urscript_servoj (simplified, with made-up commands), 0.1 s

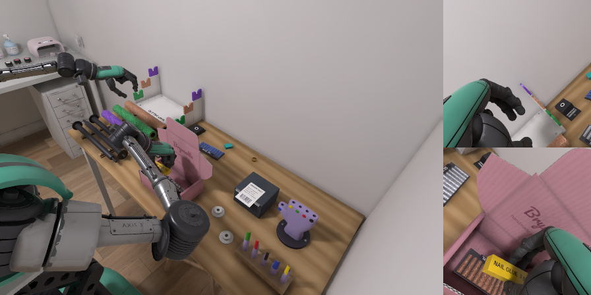R joints 57 34 -72 115 24 -98 74, 454 -76 115, -3 -13 -99, 99 -13 -1, 18, tips 15 30 124, 24 61 126, 6 65 124, -10 43 56, -22 42 51. L joints 61 67 -57 111 56 -37 26, 579 205 262, 39 -18 -90, -82 38 -43, 31, tips 15 -23 124, 24 -70 125, 6 -70 125, -10 -40 66, -22 -39 60. Torso joints 304. Base. Camera 38 -571 761, 64 40 -66, 57 -82 5
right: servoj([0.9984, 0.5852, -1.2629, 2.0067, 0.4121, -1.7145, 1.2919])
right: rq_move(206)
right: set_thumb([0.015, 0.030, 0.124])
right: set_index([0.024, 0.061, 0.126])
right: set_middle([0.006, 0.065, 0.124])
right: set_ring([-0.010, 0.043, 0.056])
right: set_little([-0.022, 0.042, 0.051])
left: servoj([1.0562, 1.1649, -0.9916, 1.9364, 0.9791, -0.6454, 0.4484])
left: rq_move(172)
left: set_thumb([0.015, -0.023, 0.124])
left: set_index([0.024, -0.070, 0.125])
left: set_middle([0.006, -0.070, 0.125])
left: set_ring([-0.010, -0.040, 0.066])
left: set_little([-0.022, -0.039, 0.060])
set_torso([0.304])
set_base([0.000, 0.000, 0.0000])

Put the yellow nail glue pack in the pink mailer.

right: servoj([1.0005, 0.5531, -1.2709, 1.9821, 0.4008, -1.7146, 1.2983])
right: rq_move(246)
right: set_thumb([0.016, 0.038, 0.122])
right: set_index([0.023, 0.055, 0.124])
right: set_middle([0.006, 0.062, 0.123])
left: servoj([1.0557, 1.1642, -0.9913, 1.9392, 0.9749, -0.6469, 0.4523])
left: set_little([-0.021, -0.039, 0.060])
set_base([0.000, 0.000, -0.0005])
